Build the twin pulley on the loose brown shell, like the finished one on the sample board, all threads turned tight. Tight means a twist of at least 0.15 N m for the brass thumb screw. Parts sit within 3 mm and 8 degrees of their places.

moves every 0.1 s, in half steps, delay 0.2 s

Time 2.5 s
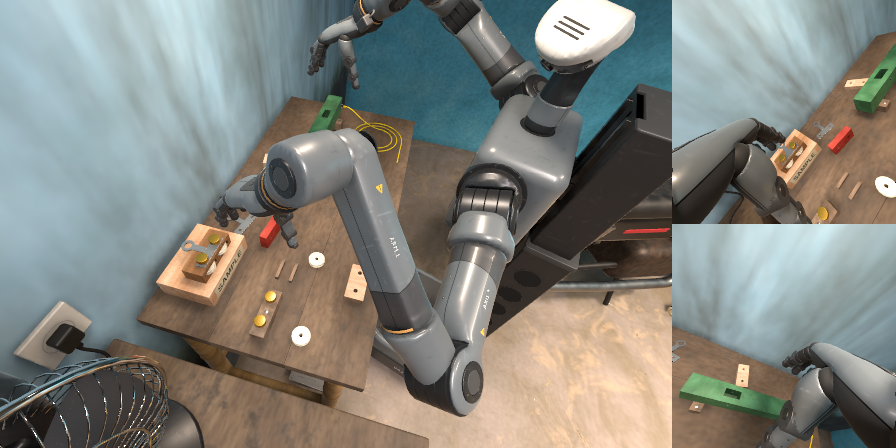C552 R505590437500600500416500554096t517487622i529606624m506607625r482607621e585567487 L476608335500600500584499445096t517513622i529394623m506393625r482393621e547621281

hold
B500500504
B500500515
B500500531
R499500496 L501500497 B500500547
L501500494 B500500558
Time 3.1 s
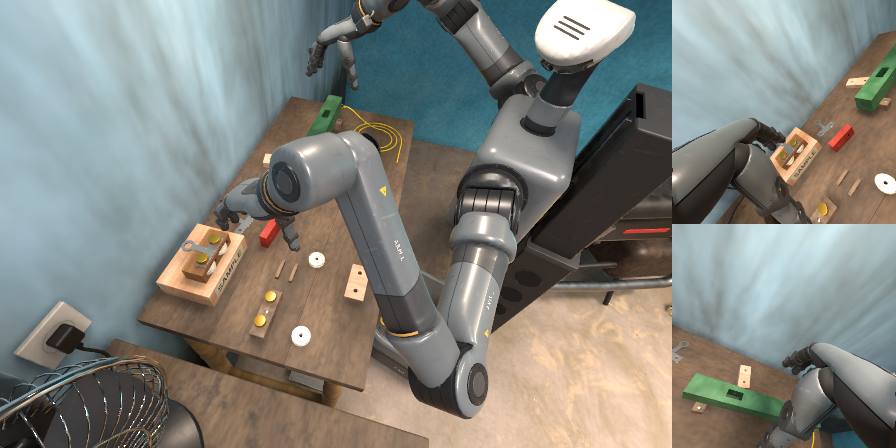C552 R503590433500600499414500550096t517487622i529606624m506607625r482607621e581567485 L479608330501600499586499449096t517513622i529394623m506393625r482393621e552621278

L501500494 B500500566
L502500496 B500500571
B500500574
B500500573
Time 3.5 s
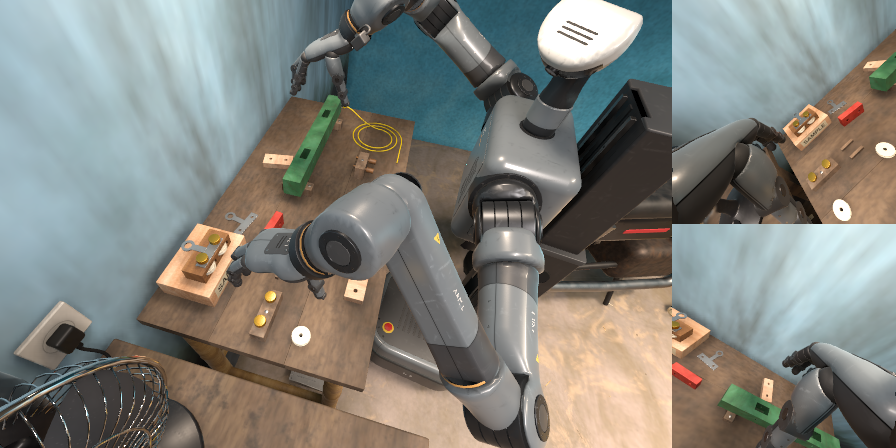C552 R496590406500600500405500531096t517487622i529606624m506607625r482607621e562567476 L494608300501600500595499469096t517513622i529394623m506393625r482393621e573621267

B500500568
B500500561
B500500550
B500500537
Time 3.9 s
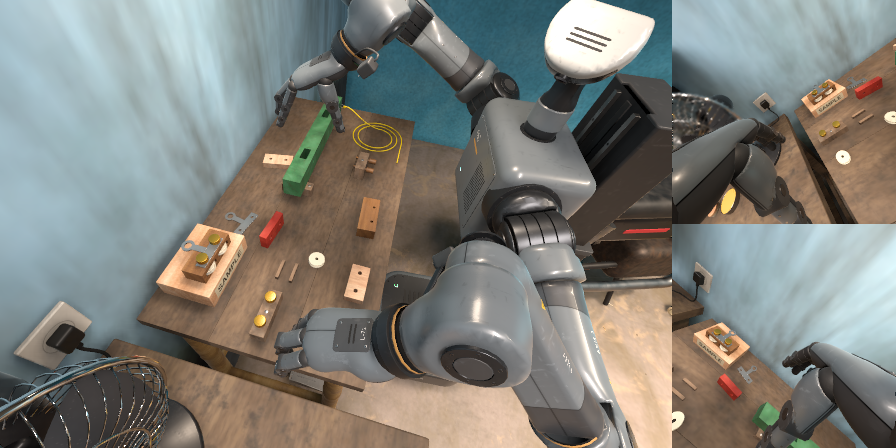C552 R494590380500600500401500511096t517487622i529606624m506607625r482607621e545567462 L513608276501600500599499488096t517513622i529394623m506393625r482393621e598621260

L498498504 B500500522
B500500509
R499500506 L496500505
L498500504
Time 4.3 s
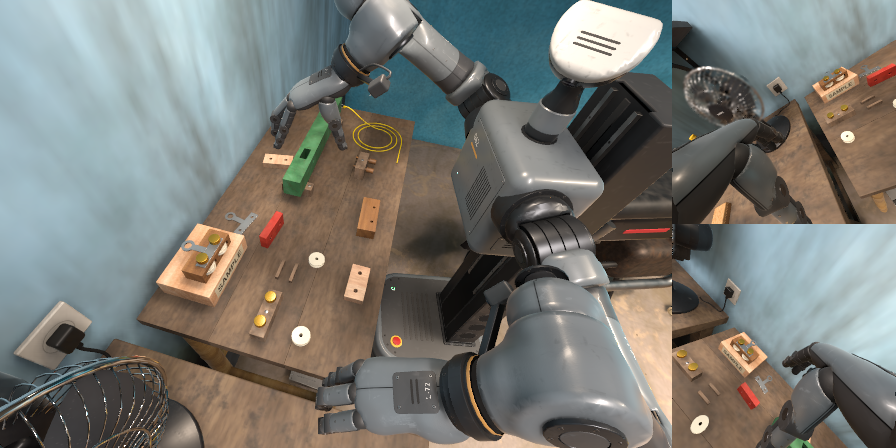C552 R494590373500600500400500505096t517487622i529606624m506607625r482607621e539567455 L520608270500600500600500494096t517513622i529394623m506393625r482393621e608621259

hold
hold
hold
hold
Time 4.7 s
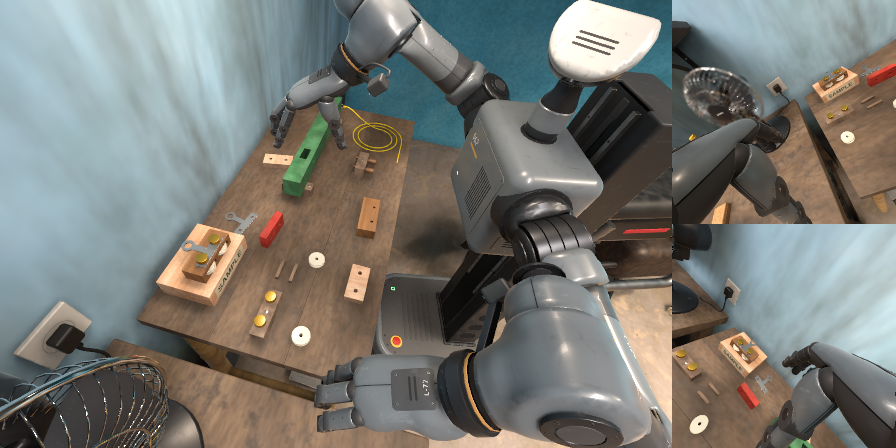C552 R494590374500600500400500505096t517487622i529606624m506607625r482607621e539567456 L519608271501600500600499494096t517513622i529394623m506393625r482393621e608621259

R502502496496500498500
R507508486489498495500e499504503
R512512475483496492500e499504506
R517514465477496487500e497508507
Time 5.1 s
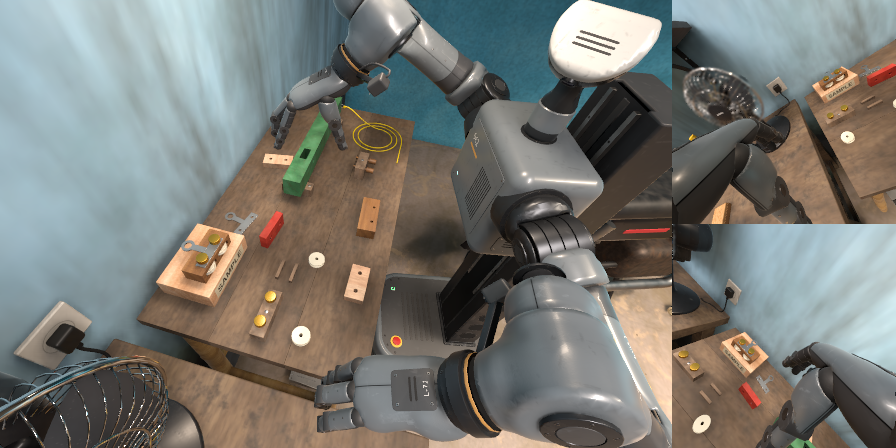C552 R495591372502600496400502505096t517487622i529606624m506607625r482607621e539568456 L519608271501600500600499494096t517513622i529394623m506393625r482393621e608621259

R523514456469496482500e497510507
R530514447461496478500e497514509
R535508441455498472500e496516512
R542500436448502465500e494518513
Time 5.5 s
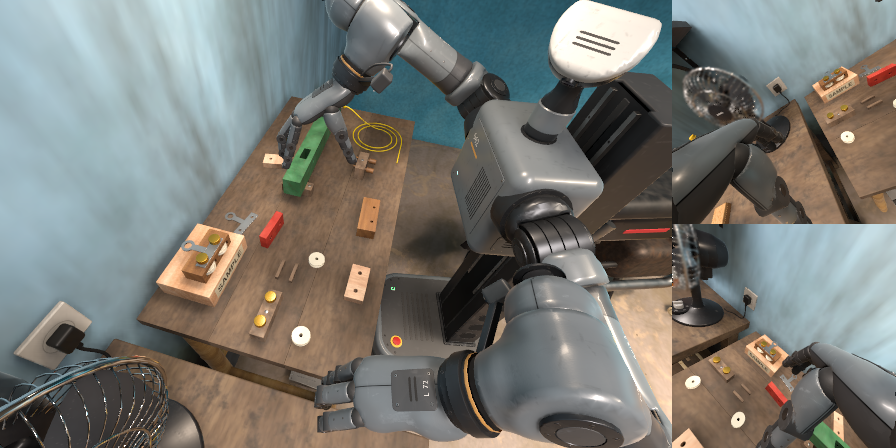C552 R501594360517594471402517499096t517487622i529606623m506607625r482607621e538570458 L519608271501600500600499494096t517513622i529394623m506393625r482393621e608621258

R547488433442506459500e496518515
R544474432436510451500e495522518
R536456435432516442500e495526518
R525440443430522434500e496528519
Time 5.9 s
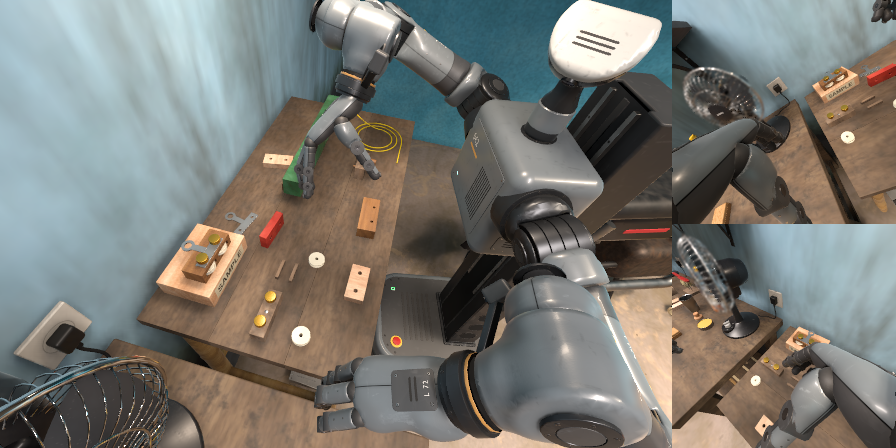C552 R511590346538569438410542491096t517487622i529606623m506607625r482607621e537574461 L519608271501600500600499494096t517513622i529394623m506393625r482393621e608621259

R508426454427528426500e497528521
R482414469426536417500e498532526
R451414487426542407500e497536524
R418422506428546402500e498534523
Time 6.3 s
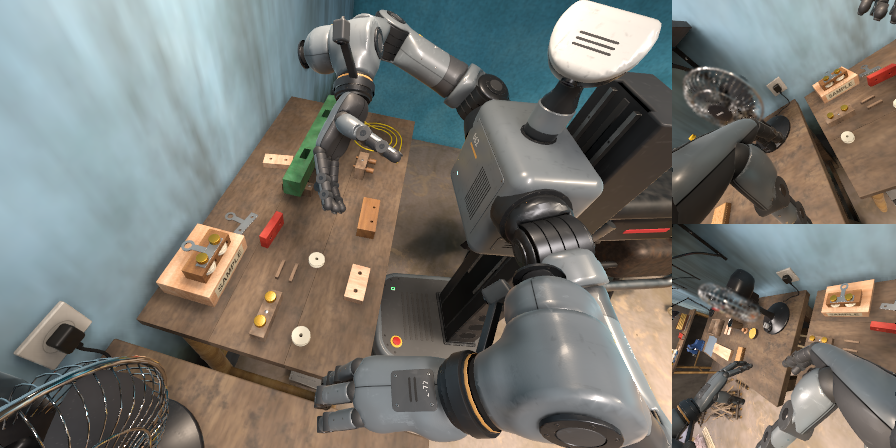C552 R511570334538494408445579472096t517487622i529606623m506607625r482607621e536579464 L519608271501600500600499494096t517513622i529394623m506393625r482393621e608621258

R388440526431550397500e500532522
R372462542434552393500e499530517
R375486550436552393500e498528511
R393510545444548398500
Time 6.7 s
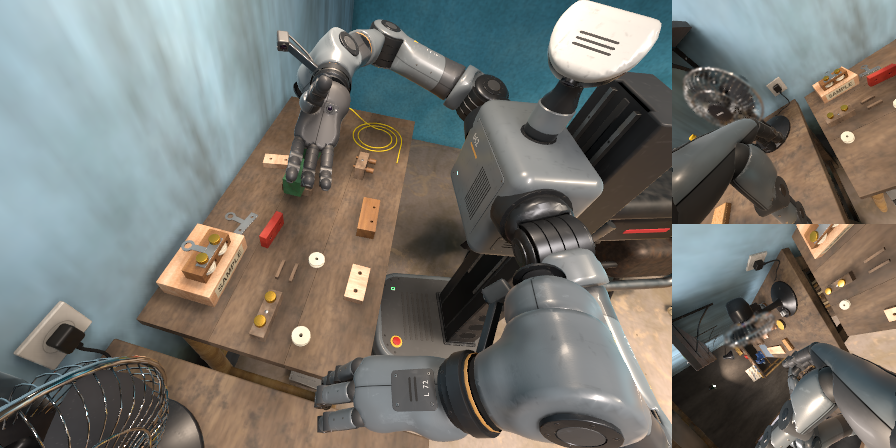C552 R489557339487444418489583445096t517487622i529606623m506607625r482607621e536586468 L519608271501600500600499494096t517513622i529394623m506393625r482393621e608621258

R422528530451540401500
R448546513459534405500e491516487
R467564505467532407500e490518485
R474584512472534403500e491518487
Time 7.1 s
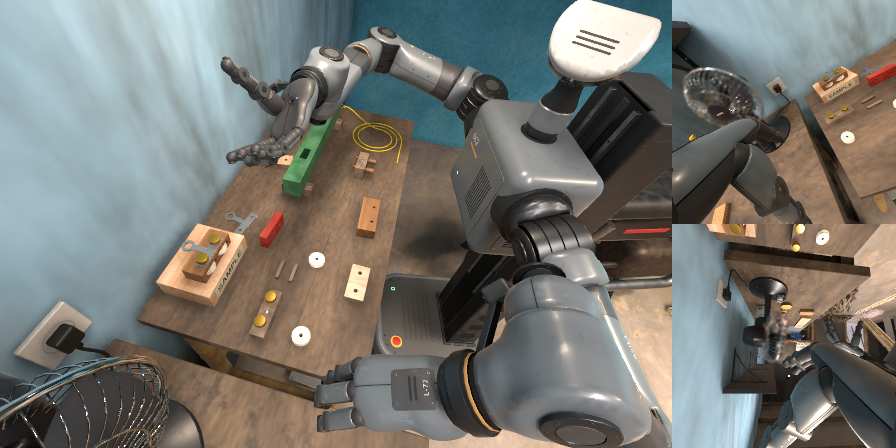C552 R467564348420459456522548415096t517487622i529606623m506607625r482607621e535589468 L519608271501600500600499494096t517513622i529394623m506393625r482393621e608621259

R470594534471538399500e493516490
R464598555468544397500e496520498
R465598571466550395500e499522506
R473598578465554396500e500524507
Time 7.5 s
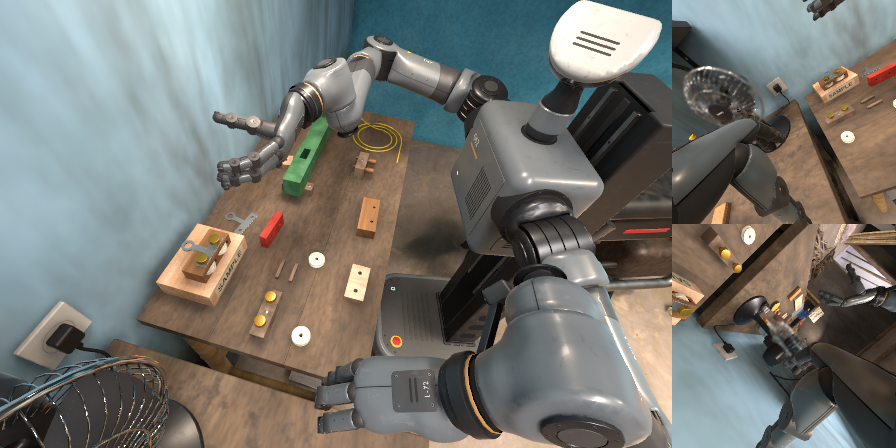C552 R459587357404523486517509402096t517487622i529606623m506607625r482607621e534594466 L519608271501600500600499494096t517513622i529394623m506393625r482393621e608621258

R486592577466554402500e501526509
R501584571471550409500e502526511
R516572561475546416500e503520508
R526560550479542425500e503518508
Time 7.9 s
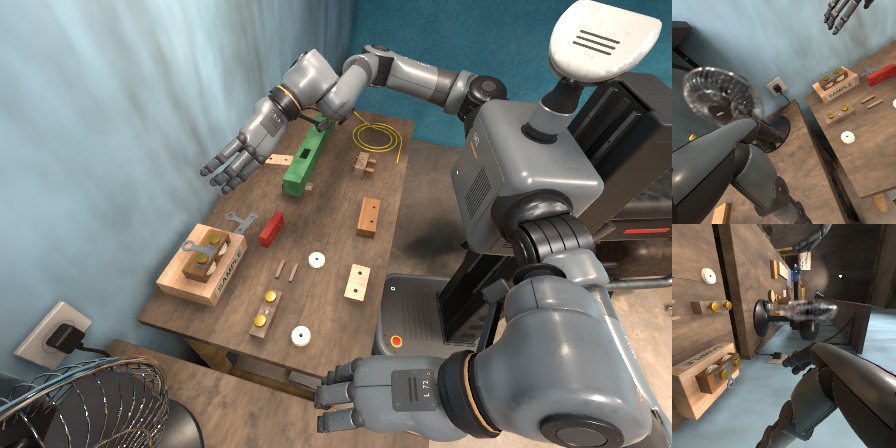C552 R459609374441581503476487404096t517487622i529606623m506607625r482607621e534600468 L519608271501600500600499494096t517513622i529394623m506393625r482393621e608621259

R528548539484536436500e503518508
R528536532488528446500e502514506
R528530524492522455500
R523520516494518466500
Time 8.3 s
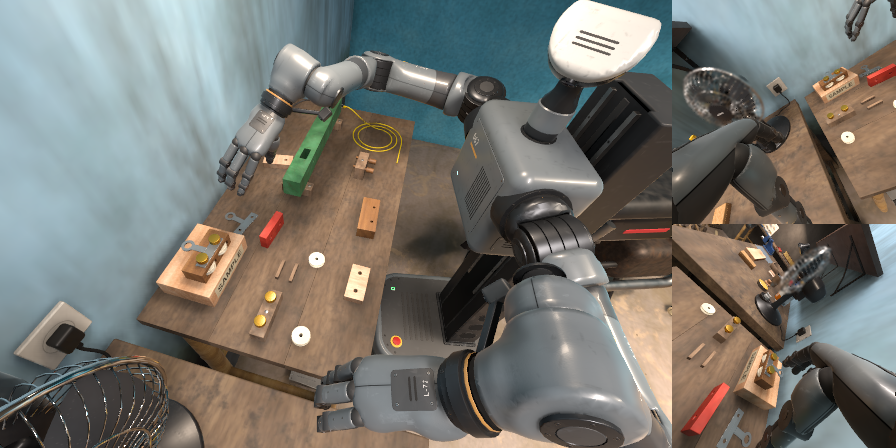C552 R466619381480598502451492413096t517487622i529606623m506607625r482607621e535604470 L519608271501600500600499494096t517513622i529394623m506393625r482393621e608621259

R515512512496512476500
R510506508498506487500
hold
hold
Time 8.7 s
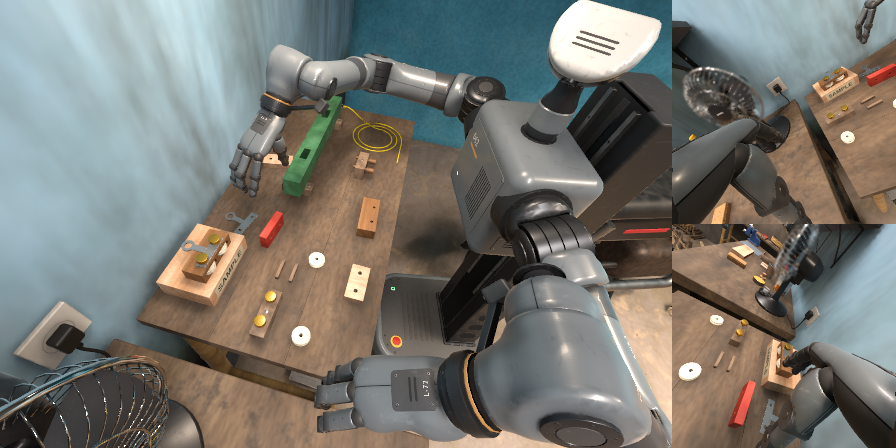C552 R470622384500600500442500419096t517487622i529606623m506607625r482607621e535605471 L519608271501600500600499494096t517513622i529394623m506393625r482393621e608621259

hold
Rm500499500
Rm500485500r501492501
Rm500453486r503463497
Ri500499500m500444466r505438472
Rm500456454r504445451
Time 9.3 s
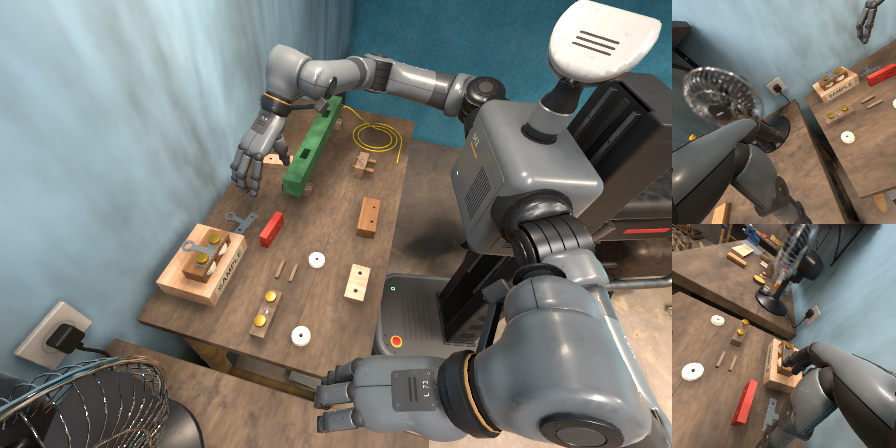C552 R470622384500600500442500419093t517487622i529606623m506588623r483595622e535604471 L519608271501600500600499494096t517513622i529394623m506393625r482393621e608621258

Rm500481464r502471454
Rr500493474
Rm500499494
Rr500500495
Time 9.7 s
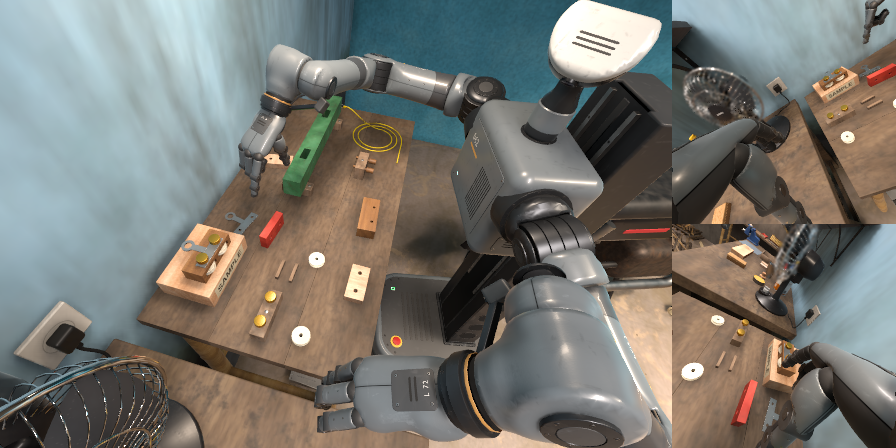C552 R470622384500600500442500419071t517487622i529605624m506545578r487540574e535604471 L519608271501600500600499494096t517513622i529394623m506393625r482393621e608621258

R491508501t500505502i499490502r500501496
R476522504t500511502i499484500
R460538505i499485498
R444550506t500511500i499488492
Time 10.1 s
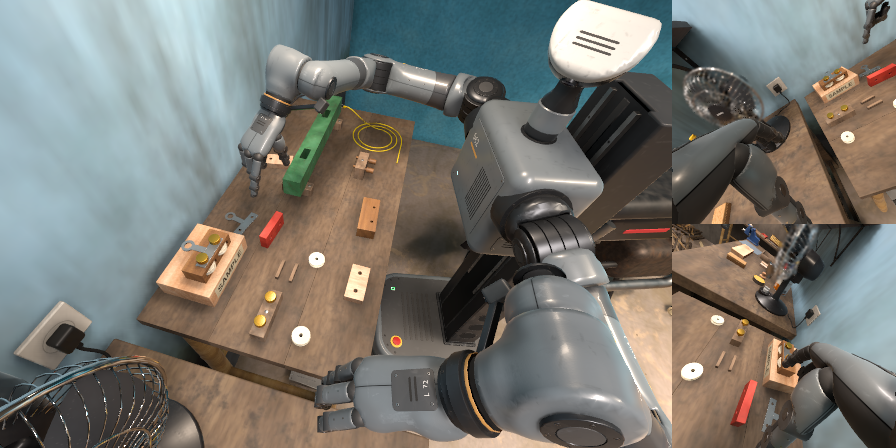C552 R469623384500600500442500419066t517489623i528600625m506544575r487540568e534605470 L519608271501600500600499494096t517513622i529394623m506393625r482393621e608621258

R433558508t500510496i499489486
R429564509t500510491i499489487
R433568508t500512485i499490492
R442570507t500511487i499490497
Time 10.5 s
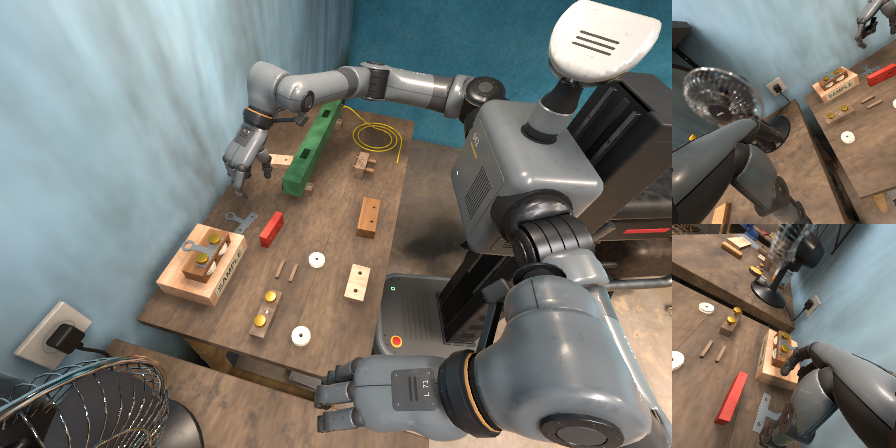C552 R454636386501600500442501419039t517506621i527578612m506544575r487541567e532609463 L519608271501600500600499494096t517513622i529394623m506393625r482393621e608621259

R457572504t500511492i500495500
R473572503t500510497i500495500
R487562502t500504499i500499500
R496550501t500504499i499495498m500500498r500500498
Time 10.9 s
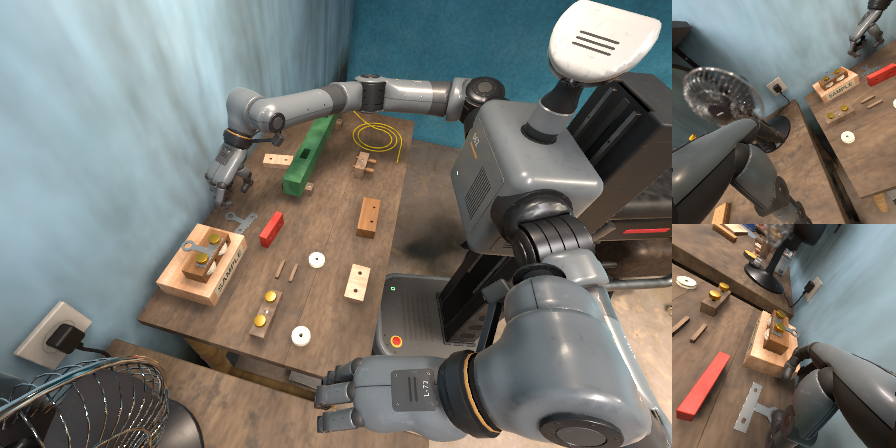C552 R445650387501600500442501419023t517518608i526570609m506544575r487541567e531615456 L519608271501600500600499494096t517513622i529394623m506393625r482393621e608621259

R498534501t500498500i500498500m500499500r500499500
R500516500t500503500
Rt500502500m500500501r500500501
Rt501508498i500493497m500500498r500501498
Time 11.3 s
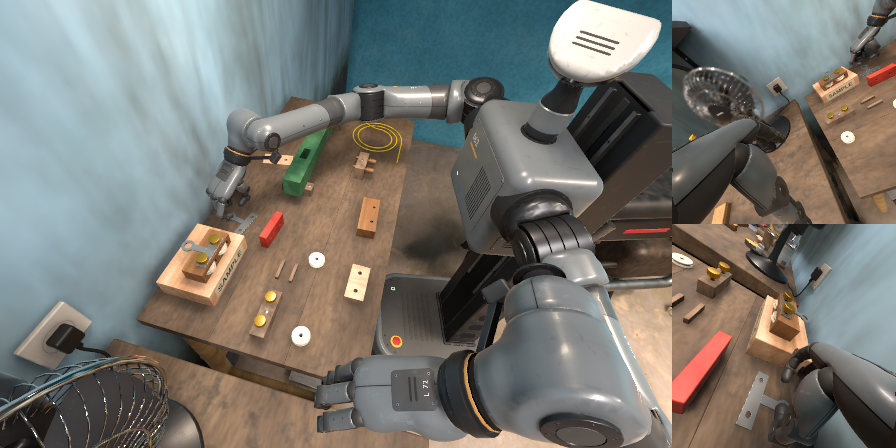C552 R444660387500600500442500419017t517522607i526567608m506544575r487540566e531618455 L519608271501600500600499494096t517513622i529394623m506393625r482393621e608621259

Rt500501500i500501500m500501500r500501500
Rt500500501i500501500
Rm500500501
hold
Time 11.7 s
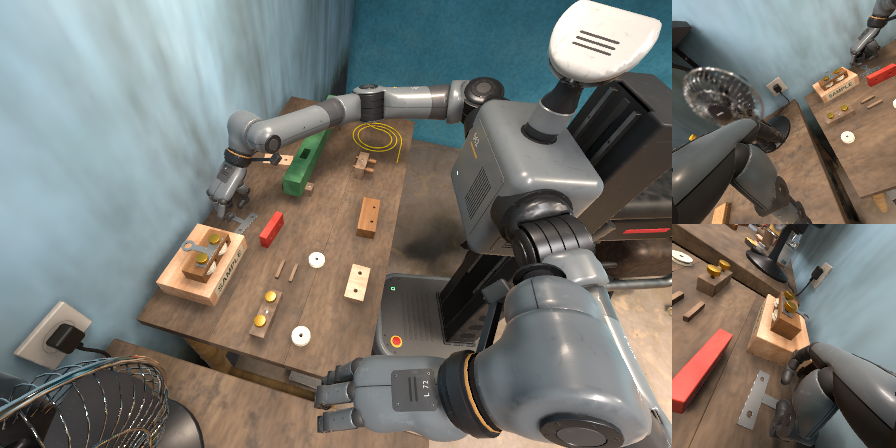C552 R444660387500600500442500419013t518526607i526566608m506544575r487541566e531619455 L519608271501600500600499494096t517513622i529394623m506393625r482393621e608621259

hold
R501502502
R501506502
R502510499500502500500
R502510499
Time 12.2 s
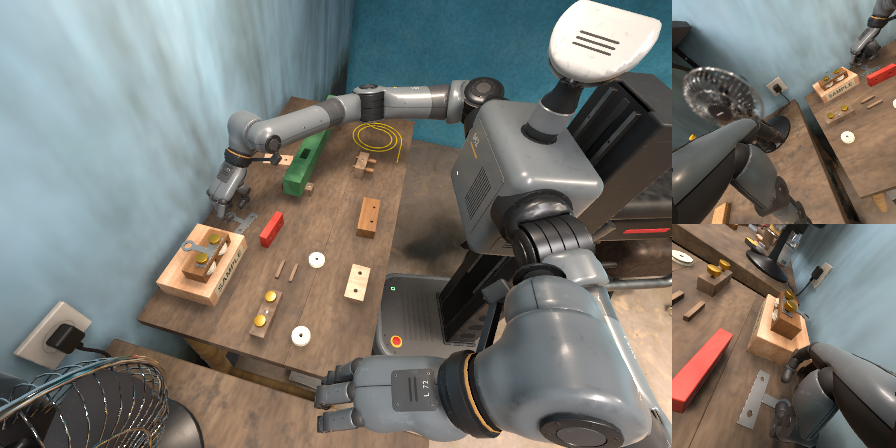C552 R444660387500600500442500419014t518525608i526567608m506544575r487541567e531619456 L519608271501600500600499494096t517513622i529394623m506393625r482393621e608621258

R502510499
R502510499500502500500
R502512499
R503512501
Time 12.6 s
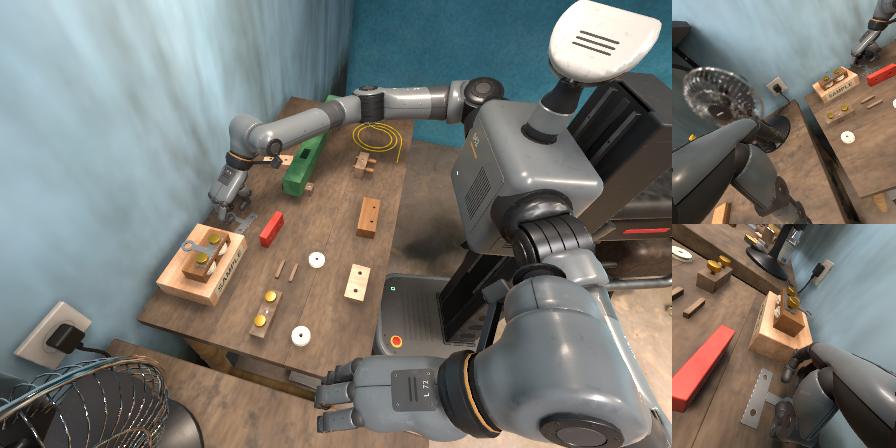C552 R444663387500600500440500420014t518525608i526567608m506544575r487541567e531620456 L519608271501600500600499494096t517513622i529394623m506393625r482393621e608621258

R501510502e503500505
R500510500498502501500e501500504
R500510500
R501512502
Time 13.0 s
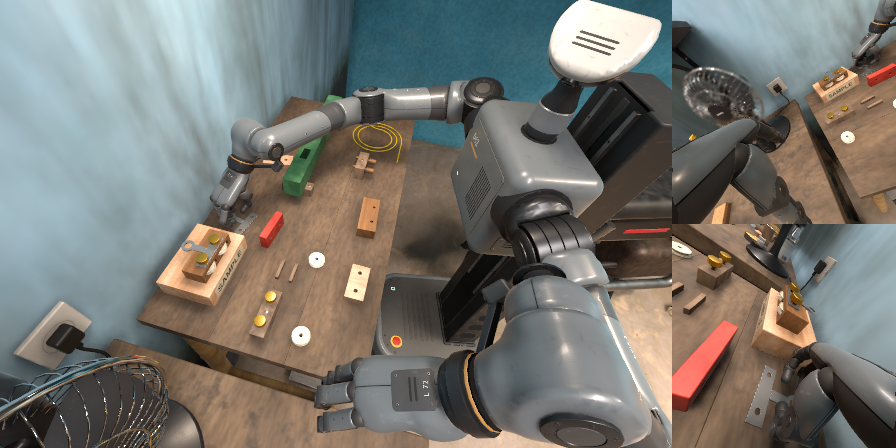C552 R444665387500600500440500420014t518525608i526567608m506544575r487541567e532621456 L519608271501600500600499494096t517513622i529394623m506393625r482393621e608621259

R500510500
R500510500
R500510500
R500510500
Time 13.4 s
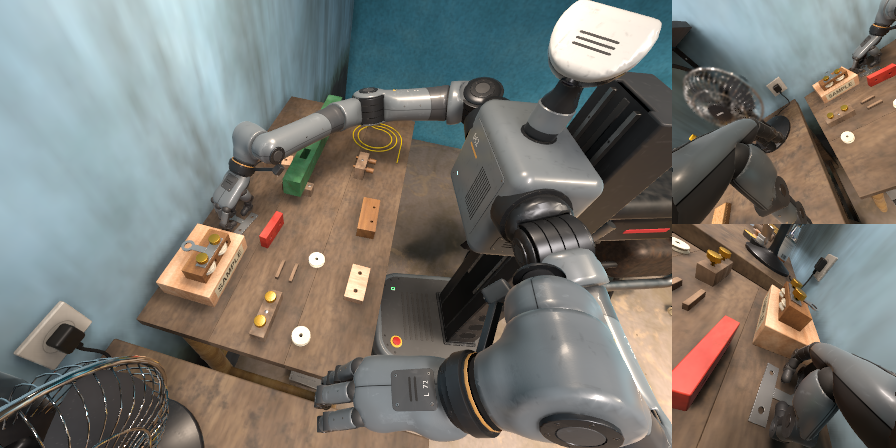C552 R444667387500600499440499420014t518525608i526567608m506544575r487541567e532622456 L519608271501600500600499494096t517513622i529394623m506393625r482393621e608621259

R500510500
R500500500
Rt499500500
hold
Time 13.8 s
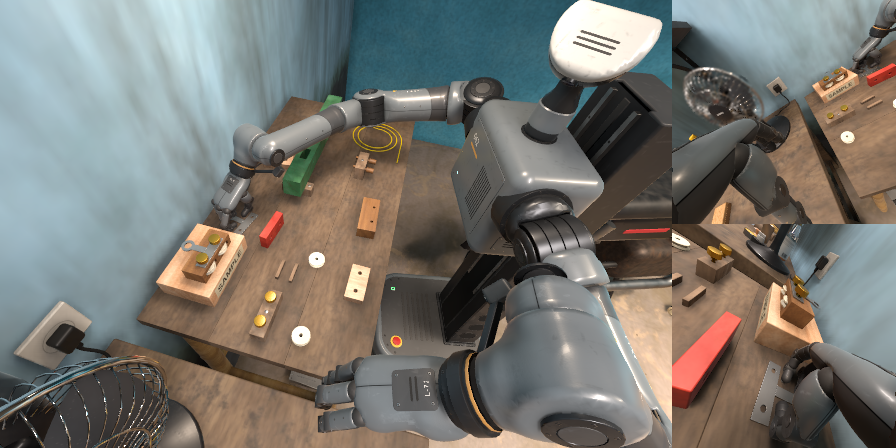C552 R444668387500600500439499420013t518526608i526567608m506544575r487541567e532622456 L519608271501600500600499494096t517513622i529394623m506393625r482393621e608621259

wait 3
Rt501502500i500499500
Rt501505500i500496500
Rt500505500
Ri500496500
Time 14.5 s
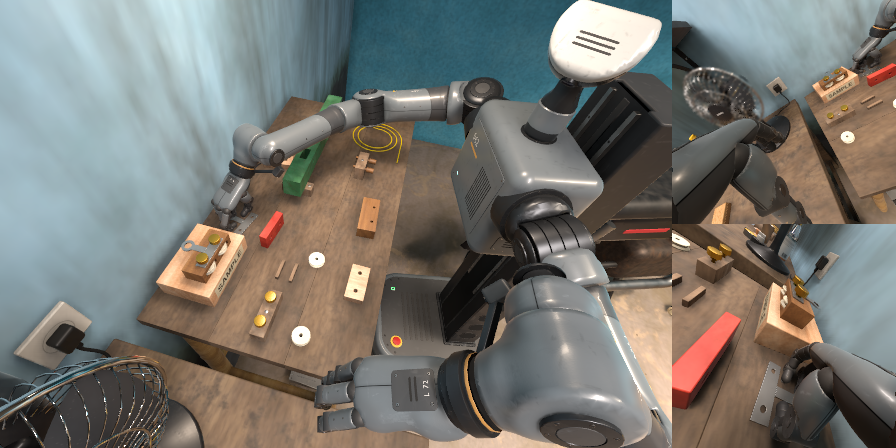C552 R444668387500600500440499420013t517526608i526566608m506544575r487541567e532622456 L519608271501600500600499494096t517513622i529394623m506393625r482393621e608621259

Ri500496500
Rt500501500i499496501
Rt500502500i499496500
Rt500502500i499495500
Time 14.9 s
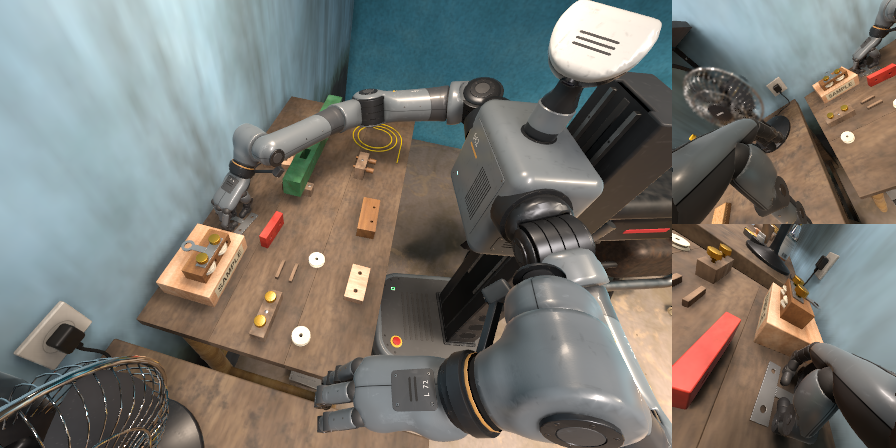C552 R444668387500600500440499420005t517531608i525561609m506544575r487541567e532622456 L519608271501600500600499494096t517513622i529394623m506393625r482393621e608621259

Rt500503500i499495500
Rt500504500i499495500
Rt500501499i500499499
Rt501503498i500497498m500500497r500500498
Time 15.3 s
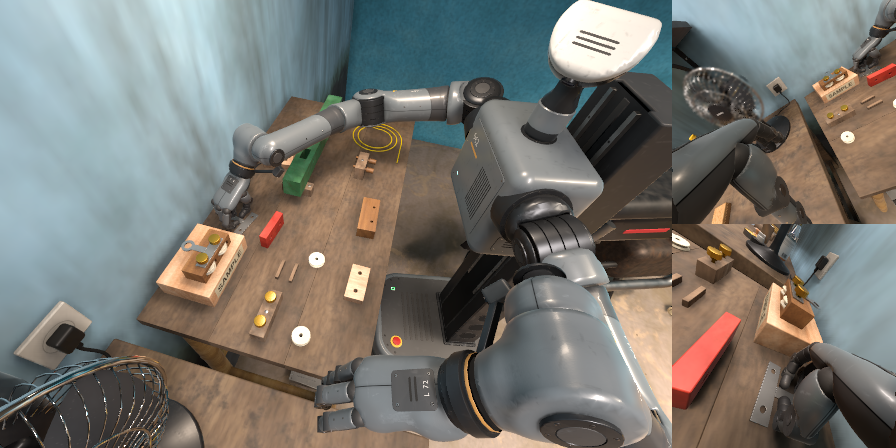C552 R444668387500600499440499420002t517532608i525556610m506544575r487541567e532622456 L519608271501600500600499494096t517513622i529394623m506393625r482393621e608621259

R500504500i500497497r500500497
Rt501505498i500495497m500500497
Ri500495498m500500497r500500497
Rm500500497r500500497
